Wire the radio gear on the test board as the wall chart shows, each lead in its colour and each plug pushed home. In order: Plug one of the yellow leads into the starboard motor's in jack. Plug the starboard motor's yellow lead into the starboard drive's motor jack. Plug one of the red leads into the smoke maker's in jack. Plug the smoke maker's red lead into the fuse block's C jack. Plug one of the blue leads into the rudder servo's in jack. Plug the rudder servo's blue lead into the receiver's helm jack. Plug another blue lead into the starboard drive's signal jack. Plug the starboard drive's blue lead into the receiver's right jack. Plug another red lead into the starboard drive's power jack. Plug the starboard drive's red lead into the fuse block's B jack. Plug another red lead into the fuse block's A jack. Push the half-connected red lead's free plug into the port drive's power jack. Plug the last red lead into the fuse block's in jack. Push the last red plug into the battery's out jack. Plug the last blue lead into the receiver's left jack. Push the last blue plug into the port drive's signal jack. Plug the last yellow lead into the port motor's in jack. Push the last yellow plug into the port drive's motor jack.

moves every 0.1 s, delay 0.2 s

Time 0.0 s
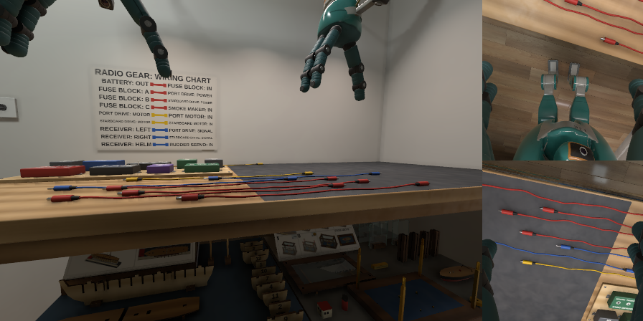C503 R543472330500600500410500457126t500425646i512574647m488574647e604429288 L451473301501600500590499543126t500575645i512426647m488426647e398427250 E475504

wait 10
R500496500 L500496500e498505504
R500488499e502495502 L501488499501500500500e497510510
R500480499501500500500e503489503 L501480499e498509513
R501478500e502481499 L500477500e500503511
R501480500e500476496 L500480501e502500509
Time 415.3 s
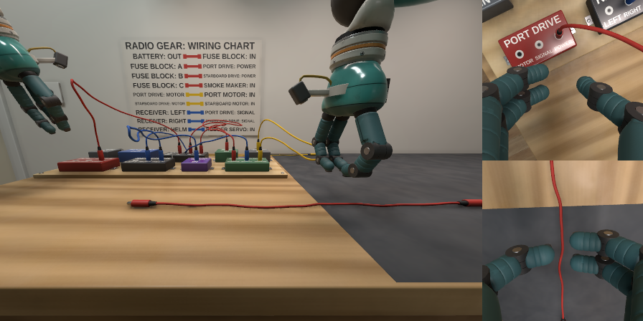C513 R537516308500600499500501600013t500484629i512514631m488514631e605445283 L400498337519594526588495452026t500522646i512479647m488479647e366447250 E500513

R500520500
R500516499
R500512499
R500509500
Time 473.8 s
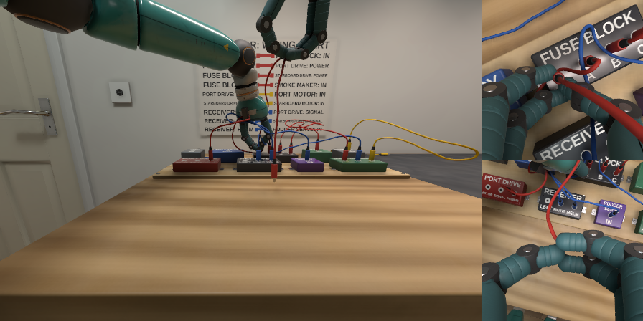C512 R521471335486590541596503526000t500493629i512503630m488503631e598427286 L514517378524591533587495451000t500504643i512486646m488501644e444461309 E500513

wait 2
L501504501
L502506501
L502508501
L502510501
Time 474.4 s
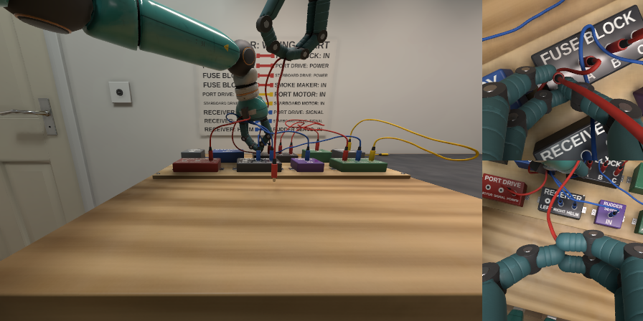C512 R521471334486590541596503526000t500493629i512503630m488503631e598427285 L514517379524591533587495451000t500504643i512486646m488501644e445461309 E500513

hold
hold
hold
L500510500
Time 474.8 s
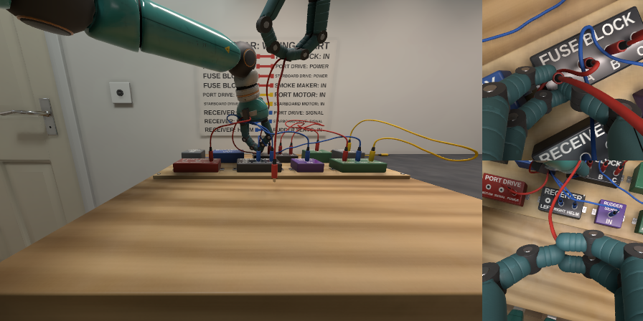C512 R521471334486590541596503526000t500493629i512503630m488503631e598427286 L514517379524591533587495451000t500504643i512486646m488501644e445461310 E500513

L499510500
L498510500
hold
hold
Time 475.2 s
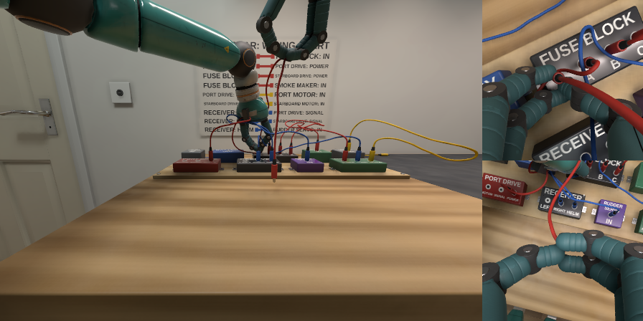C512 R521471334486590541596503526000t500493629i512503630m488503631e598427286 L514517379525591534587495451000t500504643i512486646m488501644e445461310 E500513

hold
hold
hold
L500510501
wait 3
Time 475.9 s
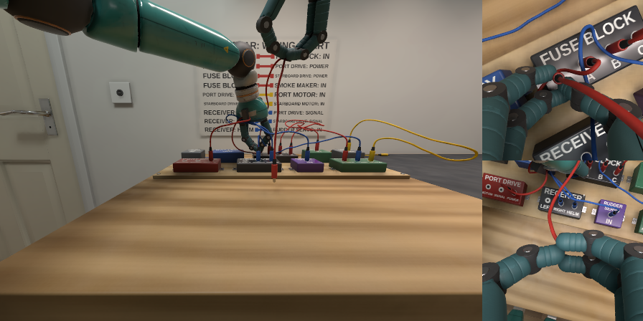C512 R521471334486590541596503526000t500493629i512503630m488503631e598427286 L514517379525591534587495451000t500504643i512486646m488501644e445461310 E500513

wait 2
L500508500
L500505500
L500503501
L500501501
L500501500
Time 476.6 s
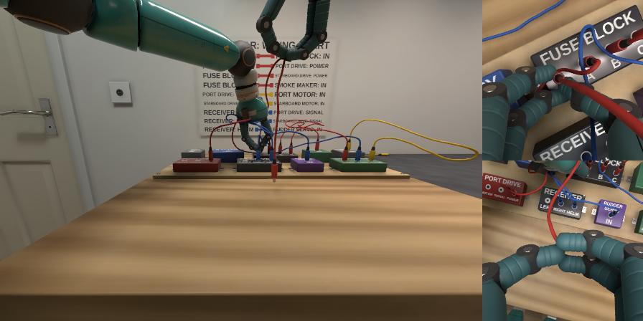C512 R521471335486590541596503526000t500493629i512503630m488503631e598427286 L514517379524591533587495451000t500504643i512486646m488501644e445461310 E500513

L500501500
hold
hold
Lt500483490i500518493m500511494
Lt500496497i500508497m500498499
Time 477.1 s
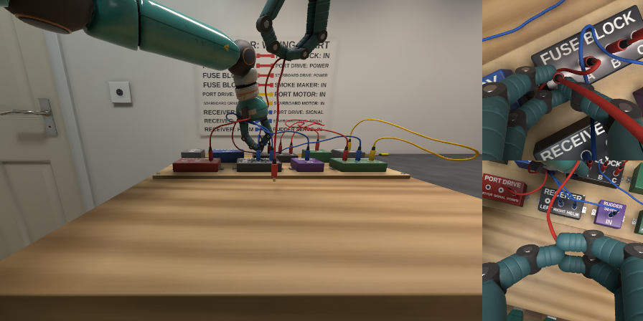C512 R521471334486590541596503526000t500493629i512503630m488503631e598427286 L514517379524591533587495451000t500504643i512486646m488501644e445461309 E500513

Lt500512502i500497500m500485502
Lt500517502i500493500m500481502
Lt500519502i500492500m500483502
Lt500511501m500488501
Lt500504501i500498501
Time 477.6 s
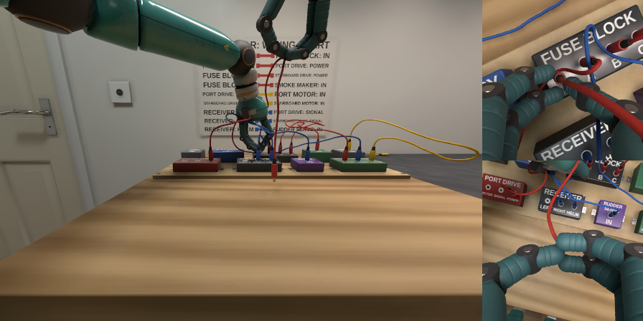C512 R521471335486590541596503526000t500493629i512503630m488503631e598427285 L514517379524591532587495451008t500513644i512484646m488491645e445461309 E500513

Lt500499500
L498497498t500499500
L496492493
L493488488
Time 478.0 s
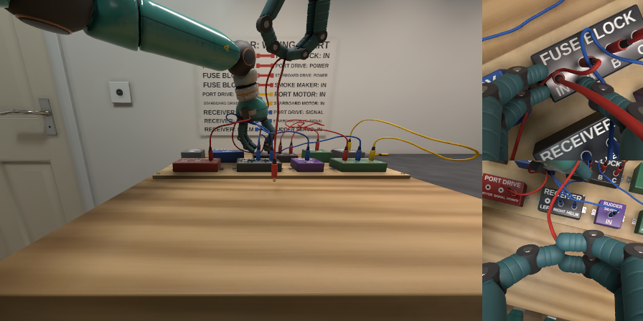C512 R521471334486590541596503526000t500493629i512503630m488503631e598427285 L514517378524591532587494451027t500523645i512478647m488480646e445461309 E500513

L492487486
L492486486
L492486485e485485497
L494490488
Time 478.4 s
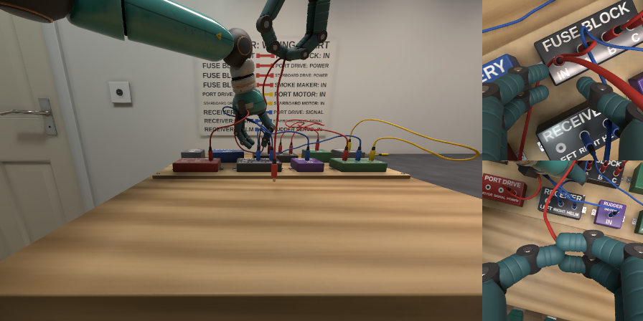C512 R521471334486590541596503526000t500493629i512503630m488503631e598427285 L511513374524591533587495451026t500522645i512479647m488479646e439457309 E500513

L497495494
hold
hold
hold
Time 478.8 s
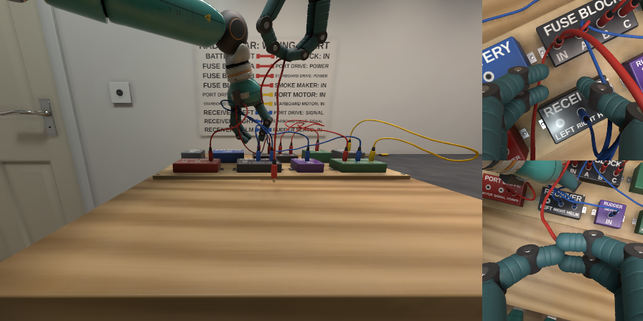C512 R521471334486590541596503526000t500493629i512503630m488503631e598427285 L509509369524591533587495451026t500522645i512479647m488479646e434453308 E500513

hold
hold
L500500500
hold
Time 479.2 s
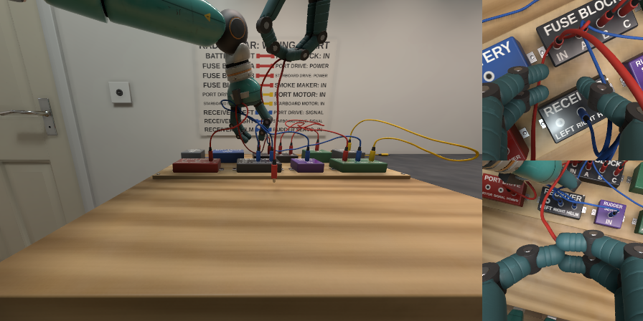C512 R521471334486590541596503526000t500493629i512503630m488503631e598427285 L509508369524591532587494451026t500522645i512479647m488479646e434453308 E500513

hold
L504503508t500499500i500502499
L508506515499500500500t500494498i500507498m500504499
L509508516t500497500i500504499m500503500
L507506514t500495499i500504499m500504499
L506505511t500489496i500509497m500509497
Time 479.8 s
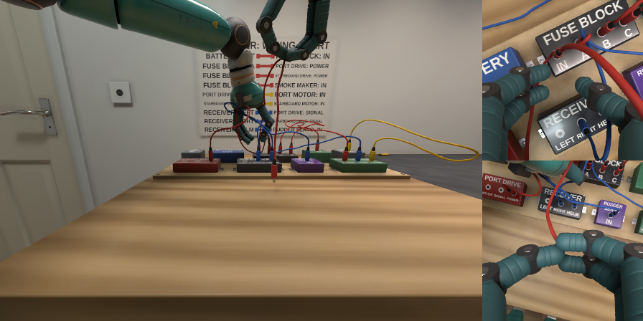C512 R521471334486590541596503526000t500493629i512503630m488503631e598427285 L511510373524592532587494451024t500521645i512481646m488479646e438455308 E500513

L505504509t500499500i500500501m500500501
L502503505t500495498i500504499m500504499
Lt500506503i500495502m500497502
hold
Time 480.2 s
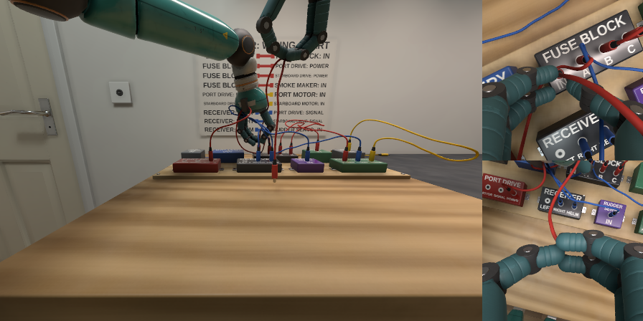C512 R521471334486590541596503526000t500493629i512503630m488503631e598427285 L513512378524592531587494451008t500512643i512488645m488486645e445457309 E500513

hold
hold
L500504501500500501500
L500509502500500502500
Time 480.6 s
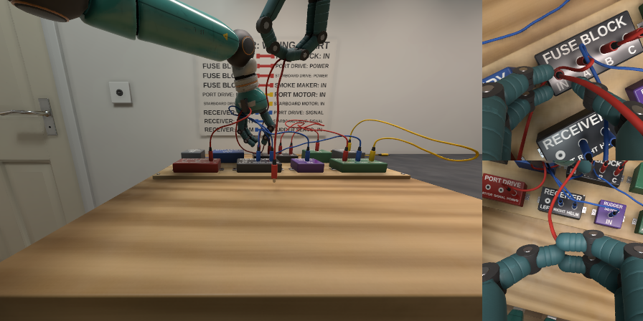C512 R521471334486590541596503526000t500493629i512503630m488503631e598427285 L513512378524592532587494451017t500518645i512483646m488483646e445458309 E500513

L500511501
L500509501
L500505500
L501502500
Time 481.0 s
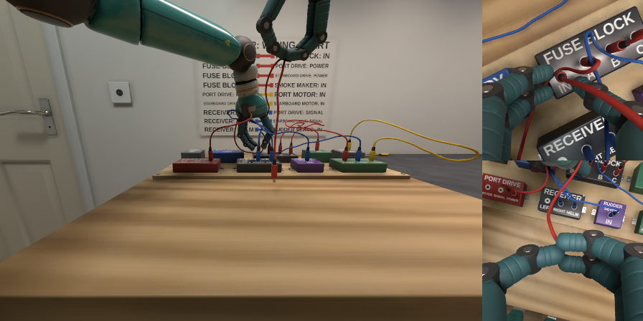C512 R521471334486590541596503526000t500493629i512503630m488503631e598427285 L513516379523592531587495451018t500518645i512483646m488483646e446459309 E500513

hold
hold
Lt500496500i500504500m500504500
Lt500495500i500505500
Lt500495500m500505500
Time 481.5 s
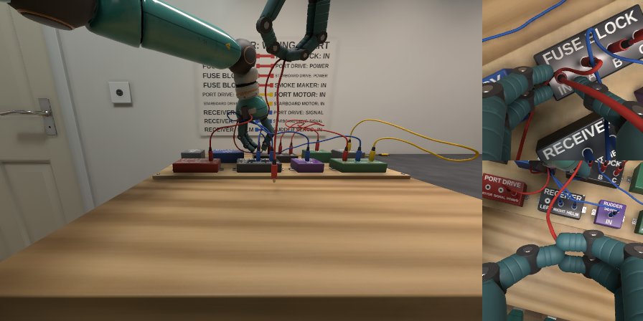C512 R521471334486590541596503526000t500493629i512503630m488503631e598427285 L513517379523592532587496451018t500518645i512483646m488483646e446460309 E500513

Lt500495500i500505500m500505500
Lt500495500i500500499m500505500
Lt500495500i500499500m500505500
Lt500495500i500499500m500505500
